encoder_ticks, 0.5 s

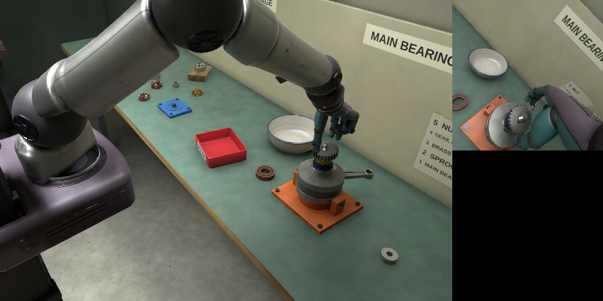R joints 65 55 54 94 -51 23 0, 589 -205 196, -2 -1 -100, 99 10 -2, 71, tips 15 3 124, 24 90 125, 7 89 125, -10 40 67, -22 39 59. Torso joints 812. Base. Camera -71 -602 692, 53 62 -58, 75 -66 -1
2785,2674,2661,3113,1467,2310,2048,71,15,3,124,24,90,125,7,89,125,-10,40,67,-22,39,59,812,0,0,2048

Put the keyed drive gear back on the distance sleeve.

2784,2673,2664,3111,1469,2314,2047,32,15,24,124,24,71,126,7,71,125,-10,40,66,-21,39,59,812,0,0,2048
